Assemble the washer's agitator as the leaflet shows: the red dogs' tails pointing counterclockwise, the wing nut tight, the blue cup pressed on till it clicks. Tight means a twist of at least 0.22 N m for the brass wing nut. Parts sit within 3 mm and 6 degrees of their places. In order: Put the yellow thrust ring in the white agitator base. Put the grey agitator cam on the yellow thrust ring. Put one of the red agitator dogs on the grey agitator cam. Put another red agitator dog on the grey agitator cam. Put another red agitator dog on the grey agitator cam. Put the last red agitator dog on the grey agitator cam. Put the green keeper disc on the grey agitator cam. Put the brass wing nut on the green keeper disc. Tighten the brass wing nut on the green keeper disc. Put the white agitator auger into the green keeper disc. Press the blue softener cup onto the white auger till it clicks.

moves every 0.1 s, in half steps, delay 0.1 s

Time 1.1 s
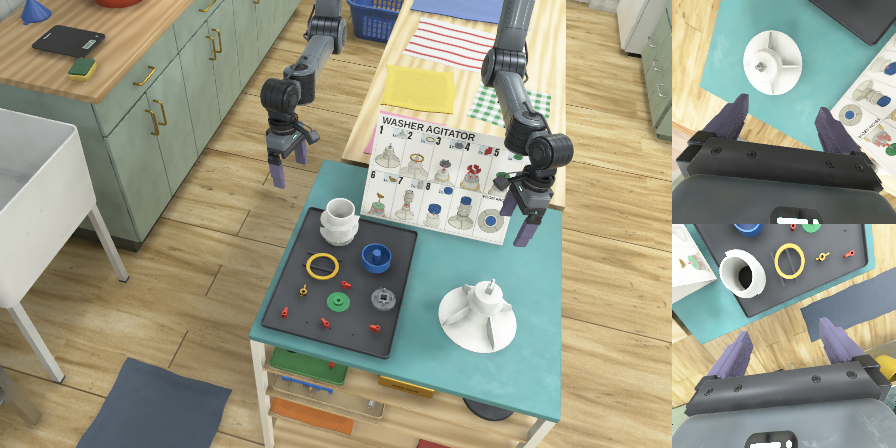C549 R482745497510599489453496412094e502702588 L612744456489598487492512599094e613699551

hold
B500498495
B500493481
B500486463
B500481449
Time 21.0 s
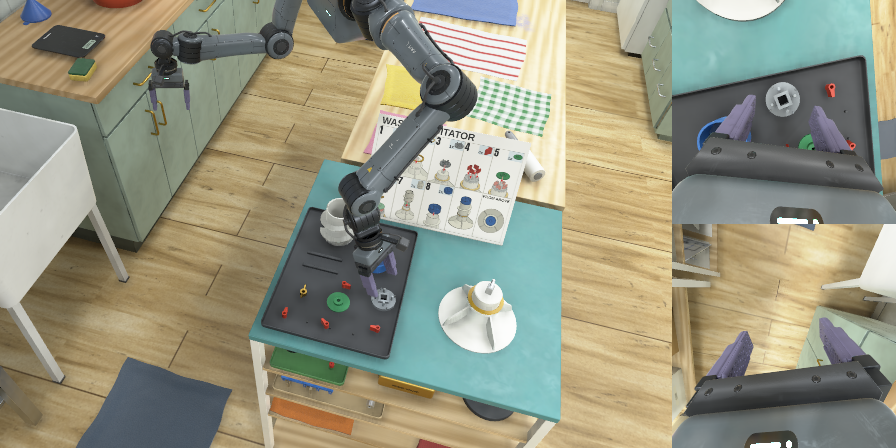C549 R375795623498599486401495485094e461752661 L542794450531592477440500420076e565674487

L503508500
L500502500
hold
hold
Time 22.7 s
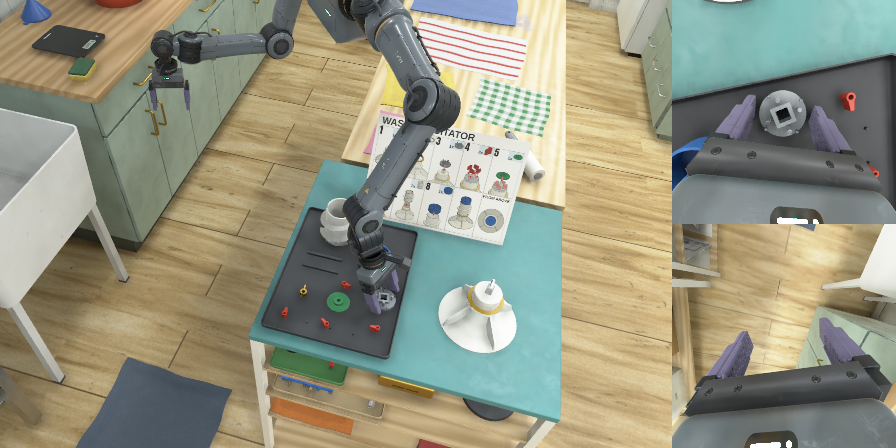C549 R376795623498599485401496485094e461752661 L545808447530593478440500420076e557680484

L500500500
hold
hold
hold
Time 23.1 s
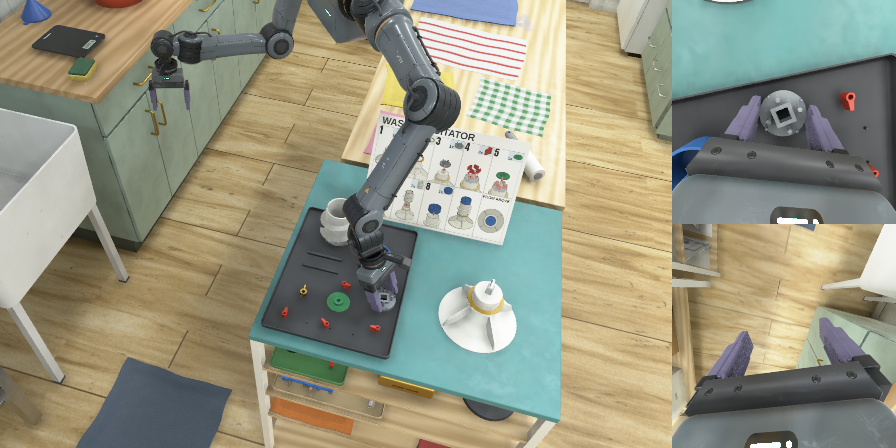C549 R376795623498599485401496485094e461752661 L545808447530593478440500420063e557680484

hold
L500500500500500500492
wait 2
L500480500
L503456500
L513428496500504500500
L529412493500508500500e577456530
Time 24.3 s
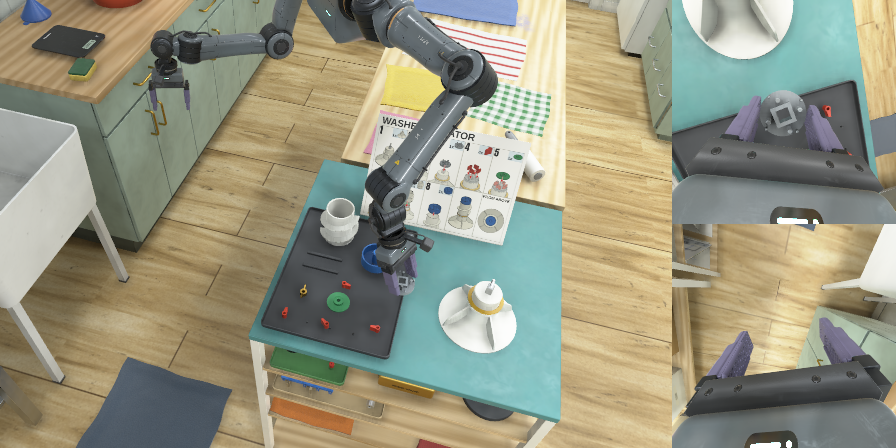C549 R376795623498599485401496485094e461752661 L557785445528593475433500426062e578667494

L601438480500522500500e561456560
L601440480500522500500
L604444480500522500500
L603446479500520500500
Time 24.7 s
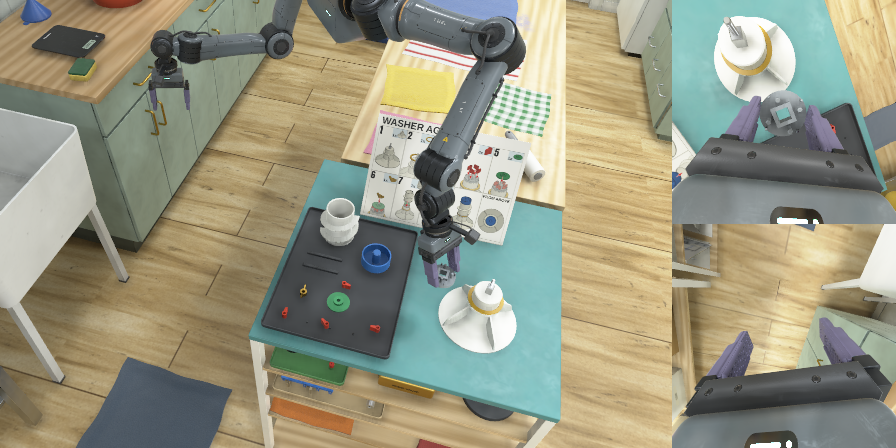C549 R376795623498599485401496485094e461752661 L582769440522593471420500439062e594653511

L601456480500518500500
L596472483500516500500
L563500488500510500500e511508512
L530522494499504499500e506518500
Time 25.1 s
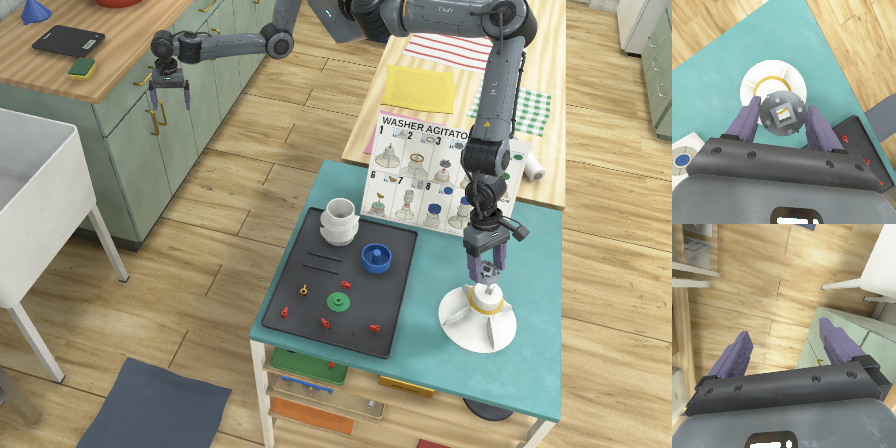C549 R376795623498599485401496485094e461752661 L601761436519593468414500449062e596649516

L506522497
L501510499
L500502500500500500500
hold
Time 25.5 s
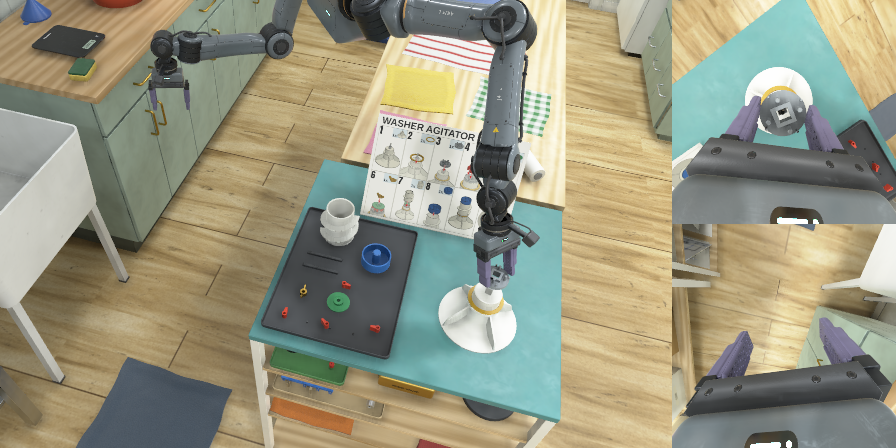C549 R375795623498599485401496485094e461752661 L605765435519593467413500451062e597652516

hold
L500500500
hold
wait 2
L500510500
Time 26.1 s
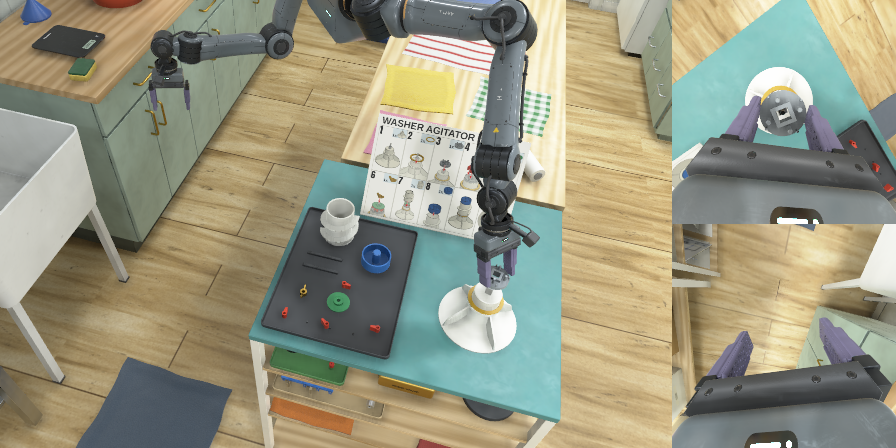C549 R376795623498599485401496485094e461752661 L605765435518593468413500451062e597652516

L500518500
L500522500
L500522500
L500522500
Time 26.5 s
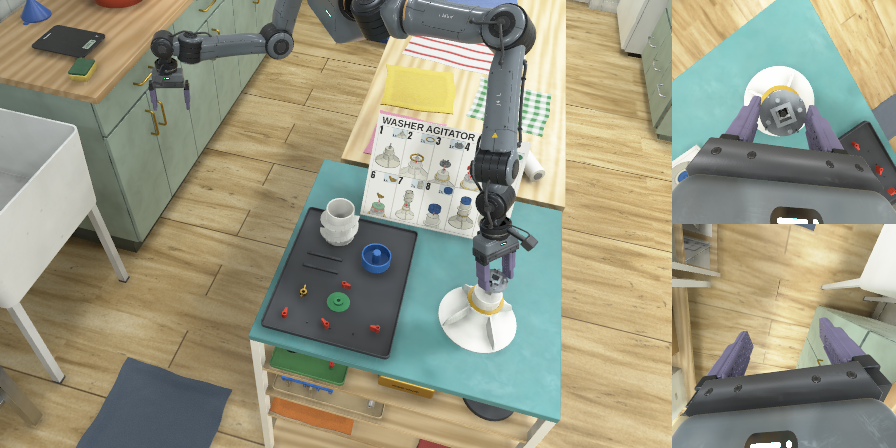C549 R376795623498599485401496485094e461752661 L605769435518593468413500451062e597654514

L500520500
L500520500
L500522500
L500522500
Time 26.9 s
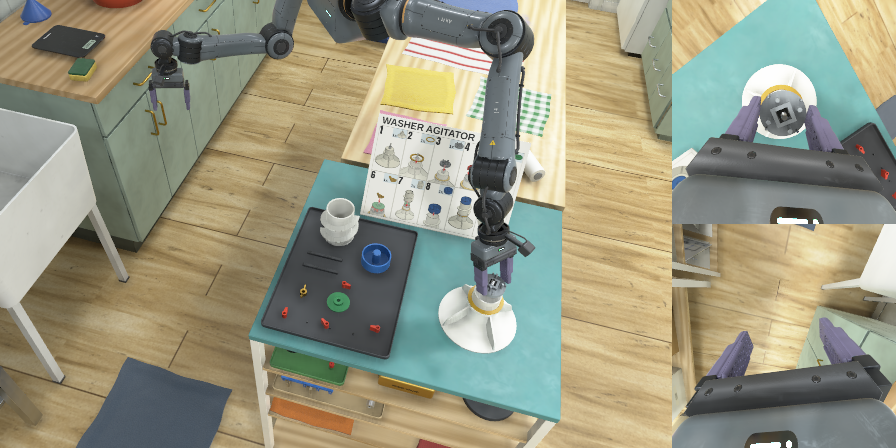C549 R376795623498599485401496485094e461752661 L605773435518593467413500451062e596656513

L500520500
L500518500
L500516500
hold
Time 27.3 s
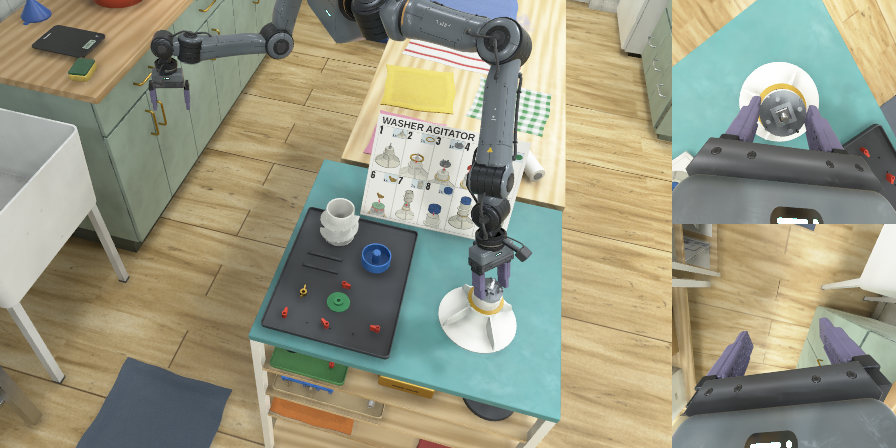C549 R376795623498599485401496485094e461752661 L605778436518593467413500451062e595659511

hold
hold
L500500500501502501512
hold
L500500500500500500500
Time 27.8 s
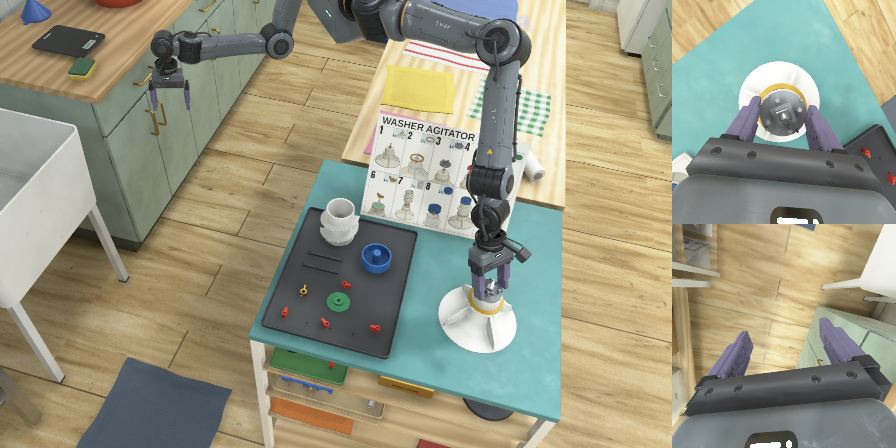C549 R376795623498599485401496485094e461752661 L605778435518593468412500452062e595659510

hold
hold
hold
hold
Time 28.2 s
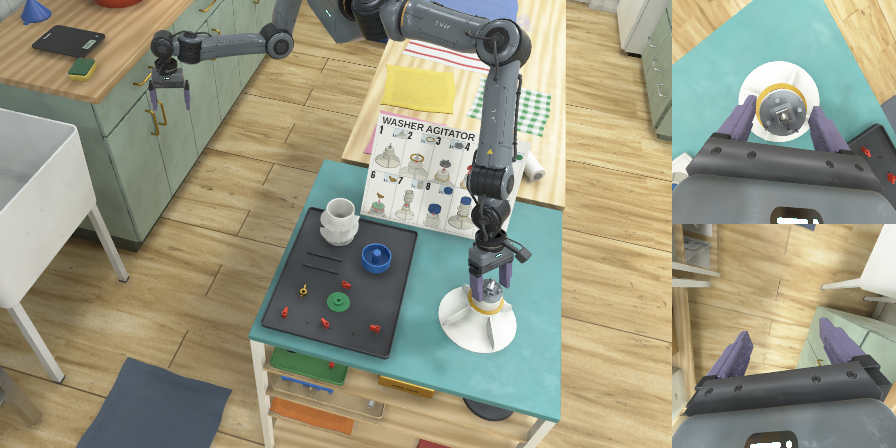C549 R376795623498599485401496485094e461752661 L605778435518593468412500452074e595659510

hold
L500484500
L500464500e511484517
L500438500
L490426498501504501500
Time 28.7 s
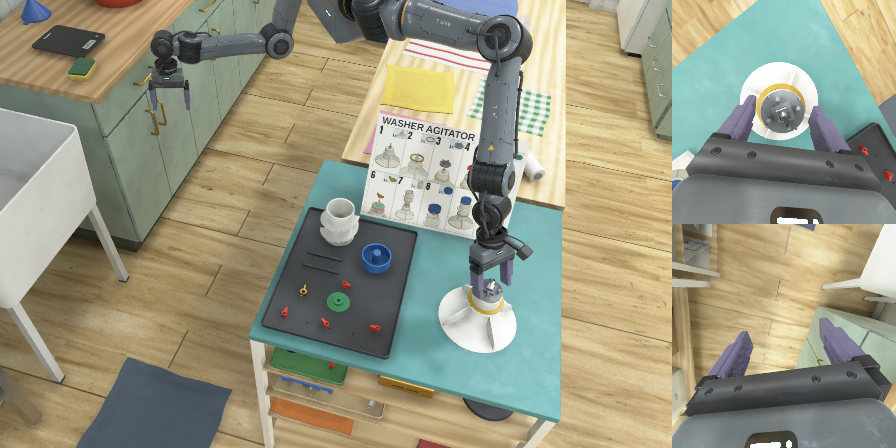C549 R375795623498599485401496485094e461752661 L605774436518593468412500452074e596657512

L451450497504518502500
L407486494508530503461
L387518493510538505500
L387534493511542503500e472518461
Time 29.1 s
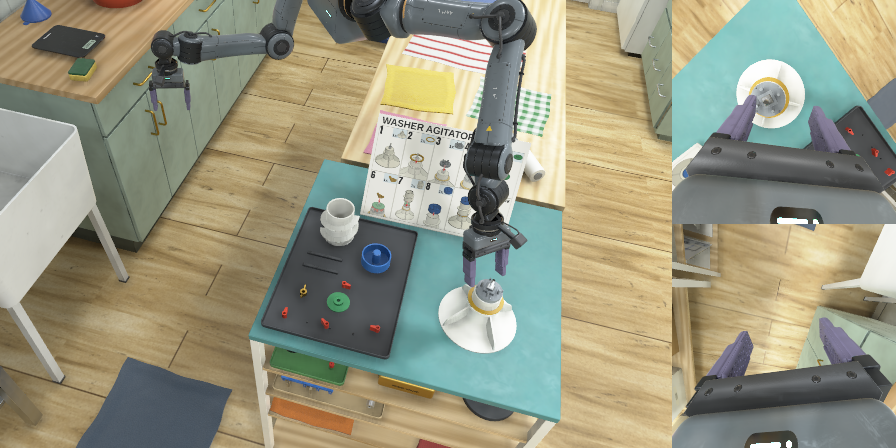C549 R376795623498599485401496485094e461752661 L594764435513594469407500463074e595650514

L390542493513544502500e466526455
L390544493513546502500e459528450
L390544496513548502500e454528450
L391544494513550499500e448534450
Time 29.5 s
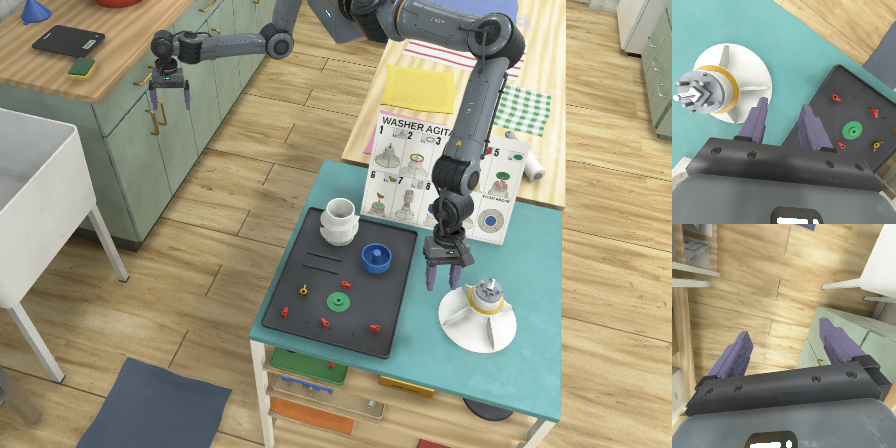C549 R375795623498599485401495485094e461752661 L567774433500597476400500500035e585657501

L393544496514550498500e443540450
L393544496513548496500e434544449
L394544494512548495500e434550455
L395546496512546495500
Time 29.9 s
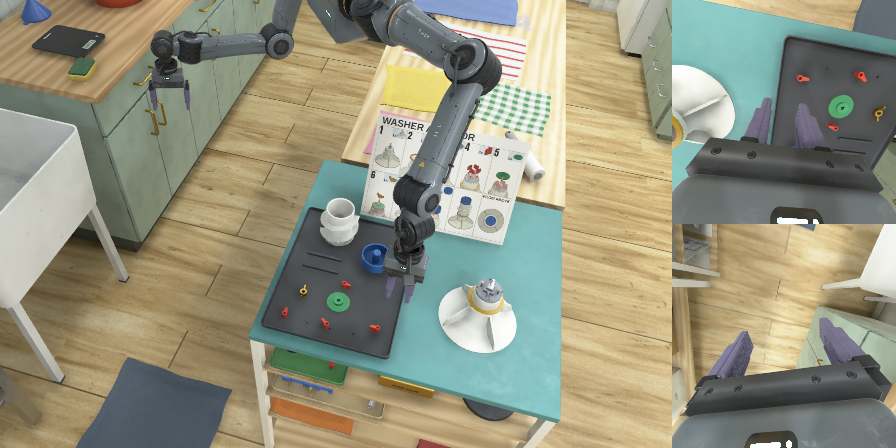C549 R376795623498599485401496485094e461752661 L546782432495599486406500533035e575664492

L395544496512544495500
L397544495510542493500
L403542495507538493500
L414536495506532495500
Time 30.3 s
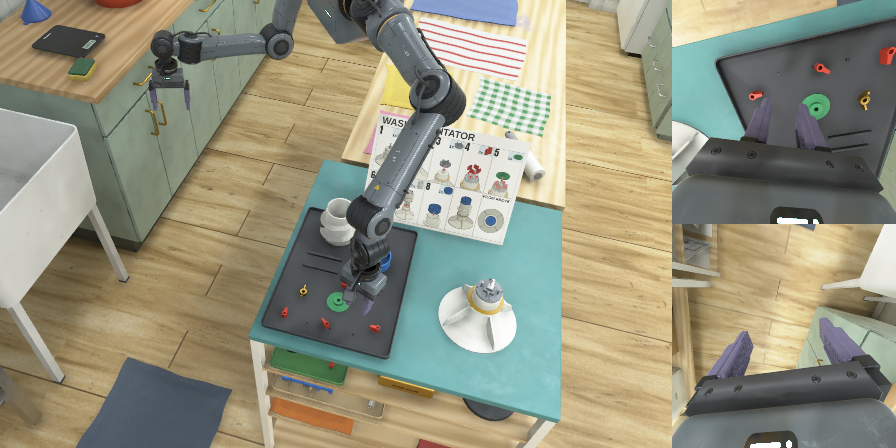C549 R376795623498599485401496485094e461752661 L523792431497600496423500563035e557678484

L438526495503522494500
L461516496500512497500
L482508498
L494502500500502500500
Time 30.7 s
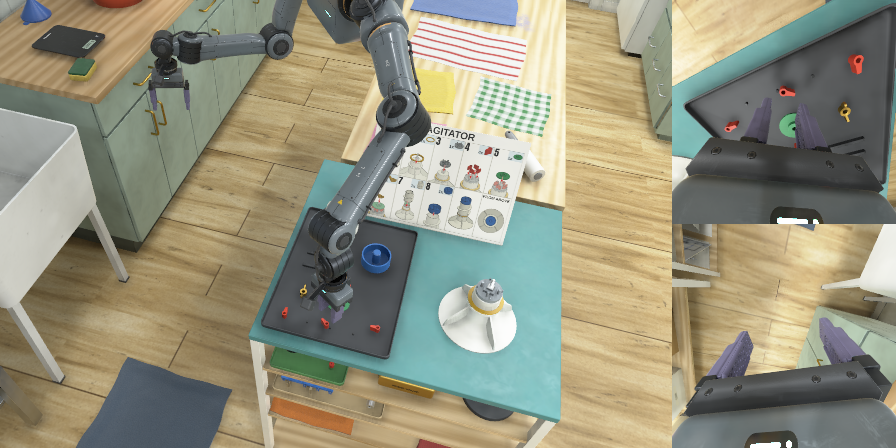C549 R375795623498599486401495485094e461752661 L508798430500600500435500576035e543688482

hold
hold
hold
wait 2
L501516499501500499500
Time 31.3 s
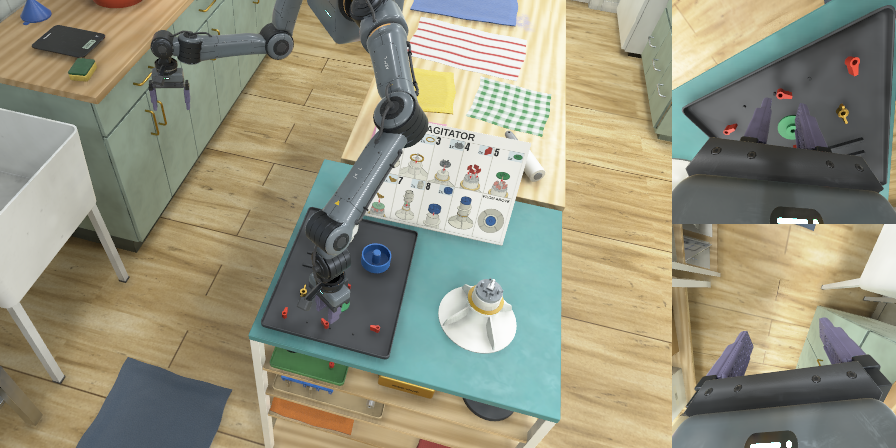C549 R376795623498599485401496485094e461752661 L507799430500600500436500577035e542688482

L501530499
L499532501
L500526500
L500520497
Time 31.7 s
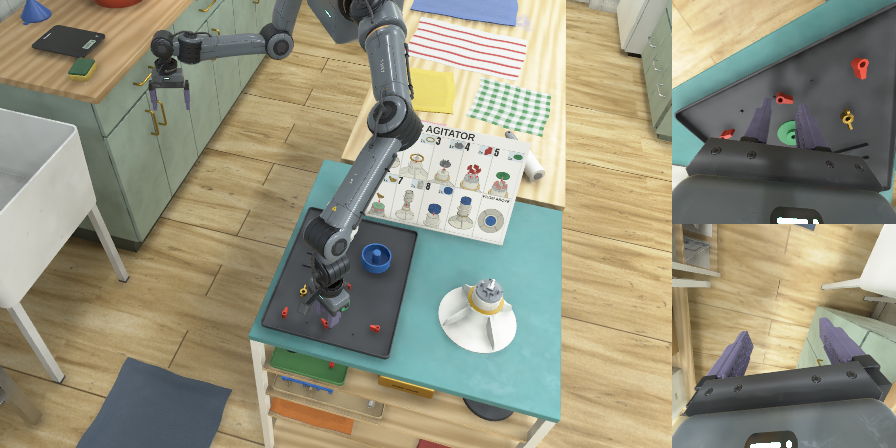C549 R375795623498599485401496485094e461752661 L507804430500600501436500577035e539692482

L500516500
L500510500
hold
hold
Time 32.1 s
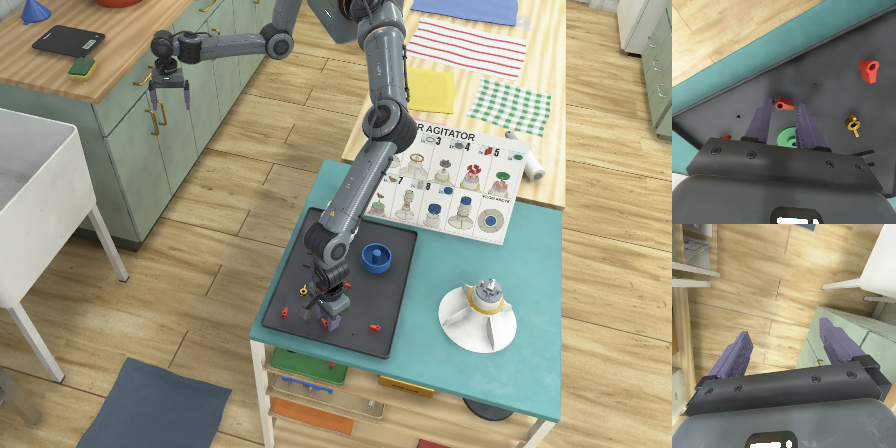C549 R376795623498599485401496485094e461752661 L507807430500600500436500577035e537694483

hold
L500500500500500500483
hold
hold
hold
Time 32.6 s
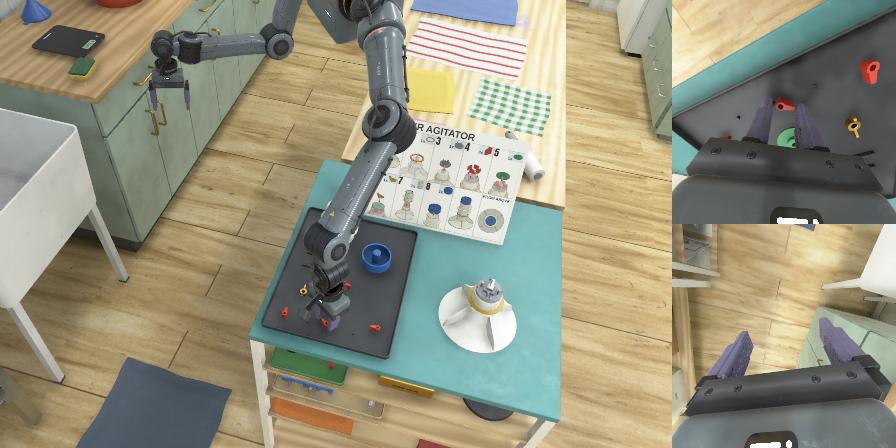C549 R376795623498599485401496485094e461752661 L507807430500600500436500577026e537694483

hold
hold
L500500500500500500492
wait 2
L500482500
L503462500500498500500
L517442501500488500500
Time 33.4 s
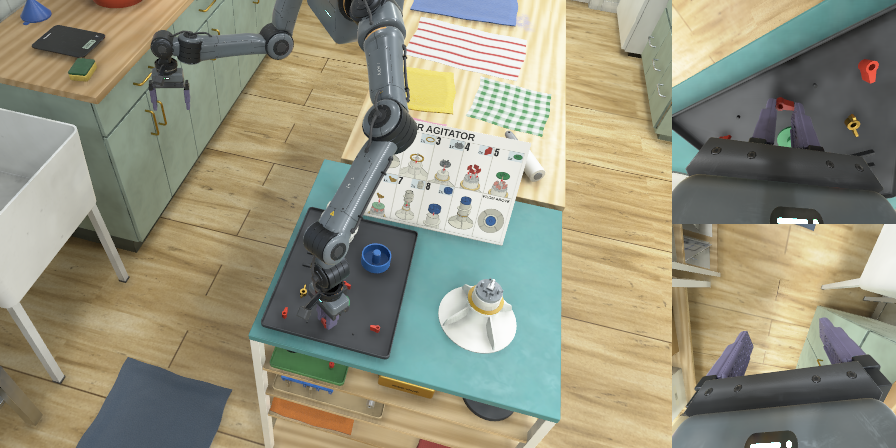C549 R375795623498599485401496485094e461752661 L507806430500600500436500577023e537693483

L535432503500474500500
L565436505500458500500
L592448511501446499500
L604460513503438500500
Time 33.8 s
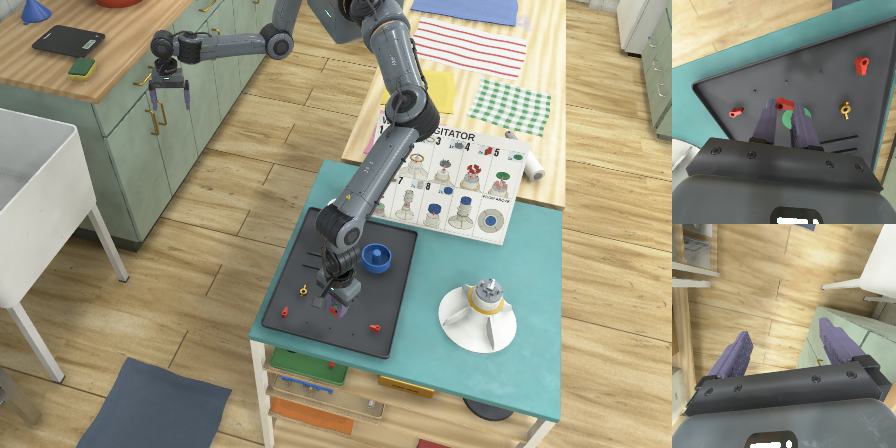C549 R375795623498599485401496485094e461752661 L518791431500600500419501559023e554680483

L609466511501432501500
L609470511500428500500e566452524
L609472511500426500500e561460528
L609474511500426500500
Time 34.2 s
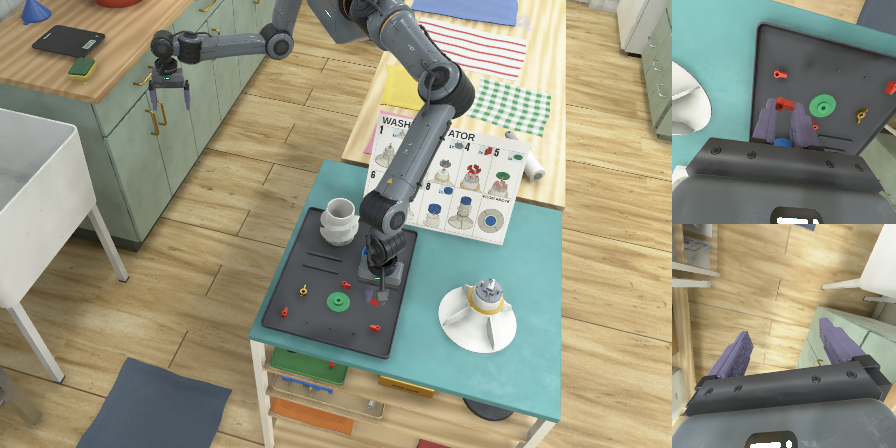C549 R376795623498599485401496485094e461752661 L542784433500600500400500510023e569669489

L610474510500426500500
L609474511500426500500
L609474511500428500500
L609472511500430500500
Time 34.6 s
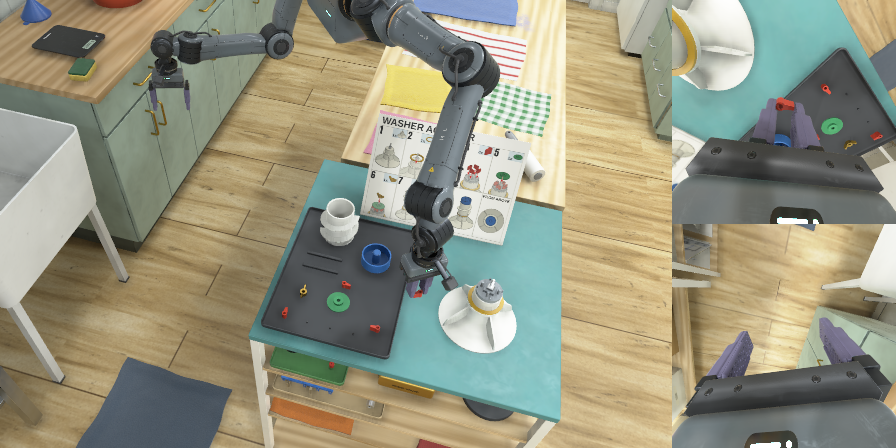C549 R376795623498599485401496485094e461752661 L563778435500600500408500461023e577663494

L607472510500434500500e541492533
L602474510500442500500e534496528
L592478511501452499500e527498524
L569484507501466499500
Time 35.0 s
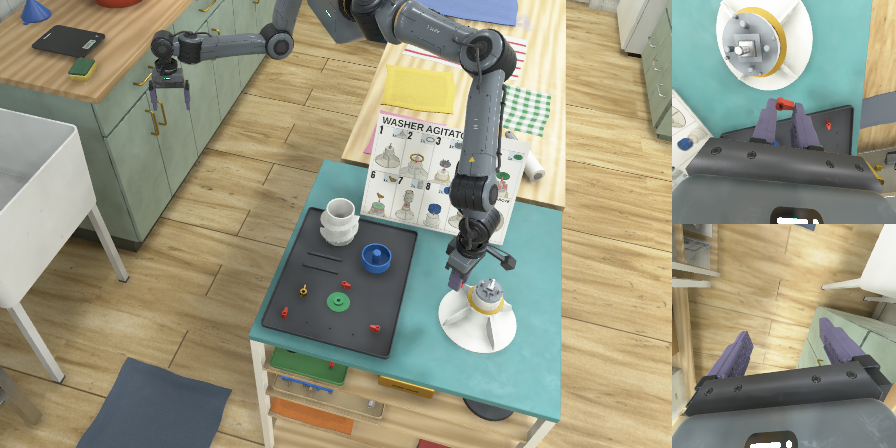C549 R376795623498599485401496485094e461752661 L589772438500600500441500419023e587660502

L541490503500480500500
L520494501
L508498500500496500500
hold
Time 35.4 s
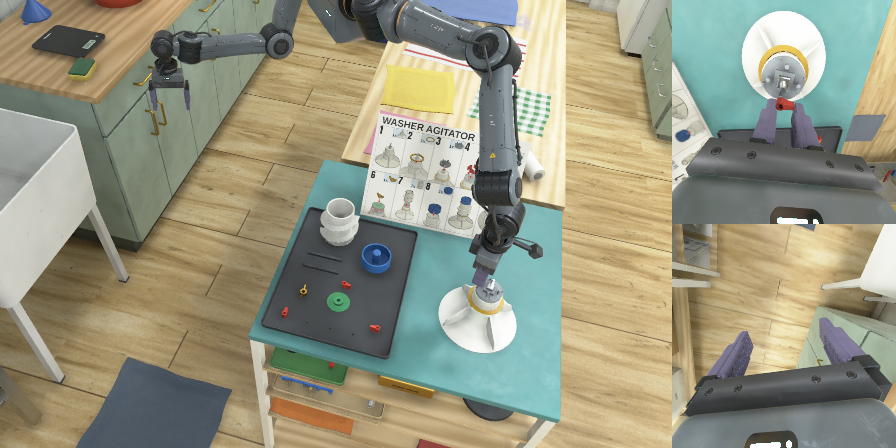C549 R376795623498599485401496485094e461752661 L597770439500600500453500412023e589660504

hold
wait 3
L500502500
L500506500499502499500
L499510499
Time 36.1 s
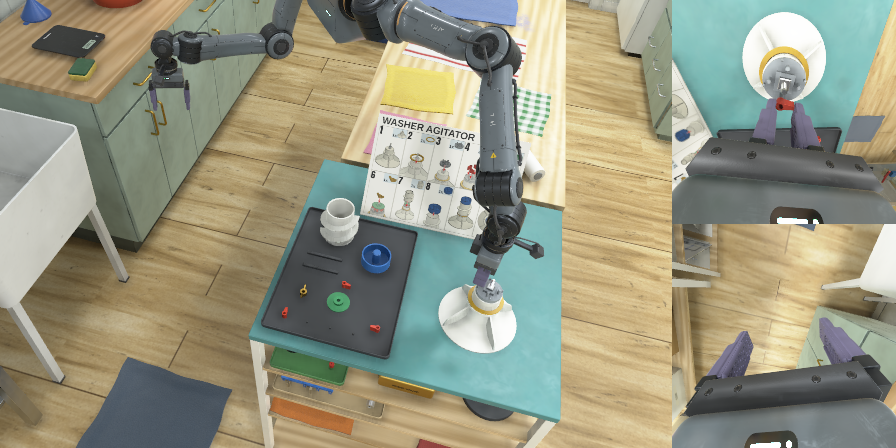C549 R376795623498599485401496485094e461752661 L597770439500600500453500411023e589661503

L500510500
L500510500
L500510500
L500510500
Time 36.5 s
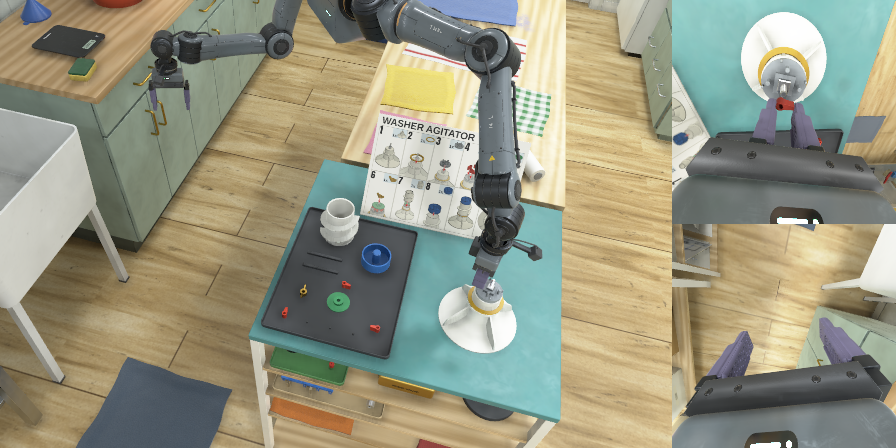C549 R376795623498599485401496485094e461752661 L597772439500600500453500412023e588662503

L500510500
L500510500
L500510500
L500508500
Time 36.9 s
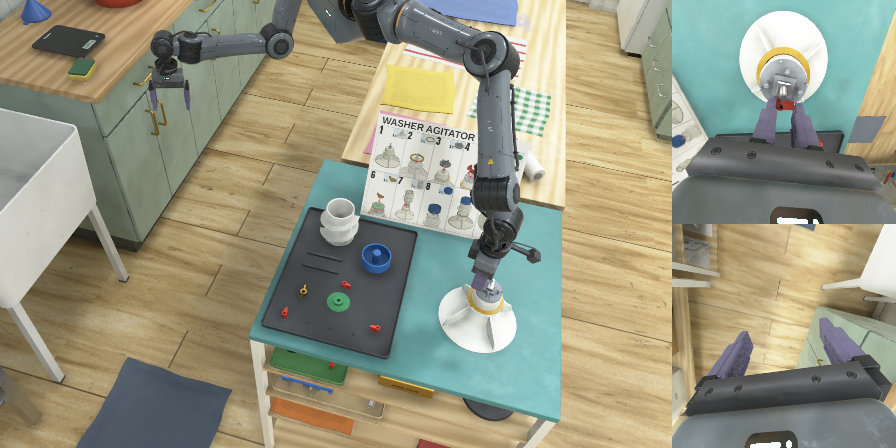C549 R376795623498599485401496485094e461752661 L597774439500600500453500412023e588663502

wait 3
L500500500500500500510
L500500500500500500505
hold
hold
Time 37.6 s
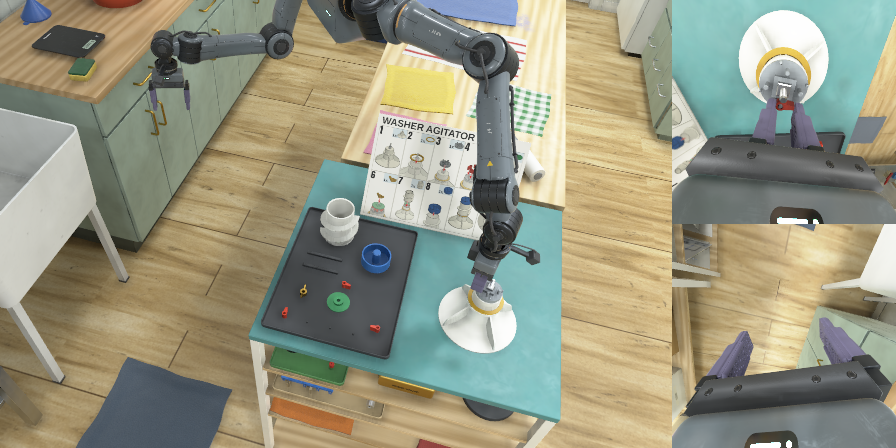C549 R376795623498599485401496485094e461752661 L597776439500600500453500412023e588663502

hold
hold
hold
hold
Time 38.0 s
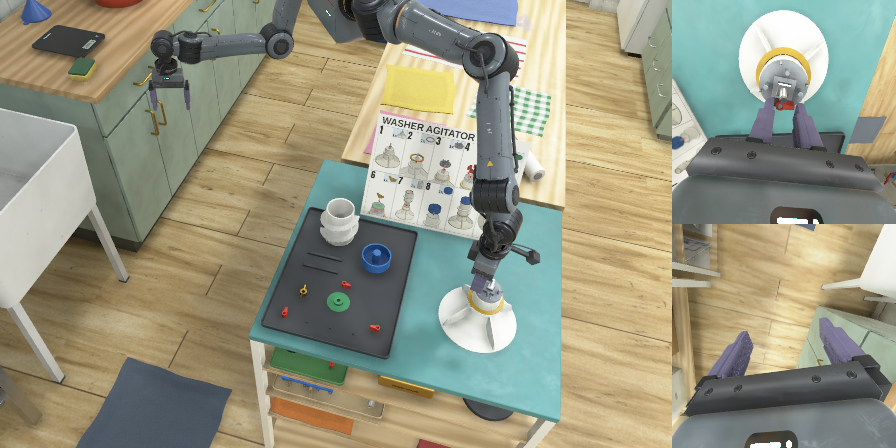C549 R376795623498599485401496485094e461752661 L597775439500600500453500412028e588663502

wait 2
L497484500500504500500
L487468498500510500500
L458472493500524500500
L424486486500538500506
